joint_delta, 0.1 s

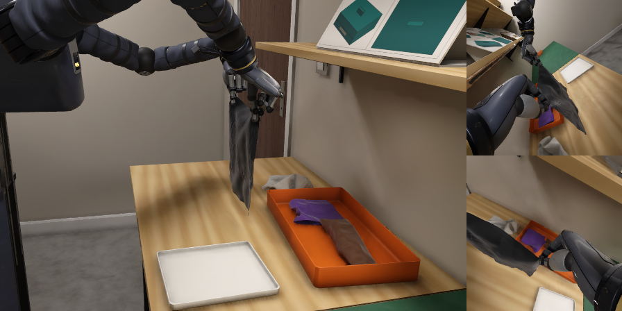R joints 118 42 -126 112 74 -43 82, 546 -125 299, -9 25 -96, 100 3 -9, 0, tips 11 43 125, 17 52 126, 7 45 63, -10 42 56, -22 42 51. L joints 60 43 -53 90 111 -68 -54, 539 109 295, 2 -31 -95, -3 95 -31, 0, tips 10 -42 124, 18 -49 125, 6 -45 62, -10 -43 56, -22 -42 51. Torso joints 793. Base. Camera 265 -1173 520, 20 94 -28, 98 -20 2

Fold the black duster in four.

R471504520493482493500500t507523491i505477489m500500500r500500500l500500500 L489495497487497506483501t507480492i503520491m500500500r499501501l501501501 B500500500
